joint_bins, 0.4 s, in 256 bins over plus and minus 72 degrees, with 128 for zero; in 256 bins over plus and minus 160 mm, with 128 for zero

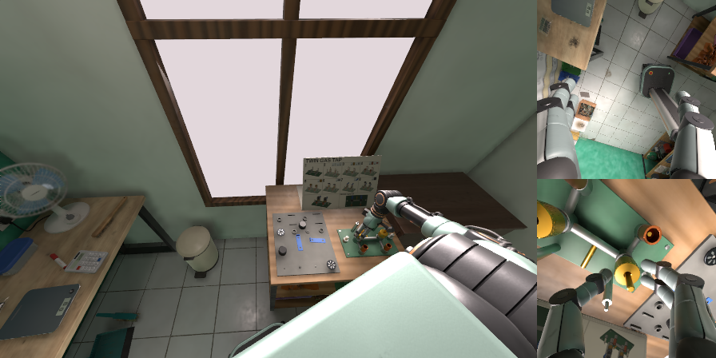R joints -16 57 69 70 -67 -128, 296 -603 87, -3 11 -99, -27 96 11, 38, tips 0 -28 146, 12 27 147, -12 27 147. L joints 25 82 114 -87 115 -63, 389 452 521, 1 -1 -100, 0 -100 1, 126, tips 0 75 145, 12 -74 147, -12 -74 147. Torso joints 899. Base. Head -26 46. Camera 125 -35 862, 63 -30 -72, -43 -90 0

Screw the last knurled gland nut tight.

132 125 128 119 123 88 26 128 134 128 128 123 128 128 122 128 128 128 128 128 128 128 255 128 128 128 128 128 128 128 128 128 128 128 128 128 128 128
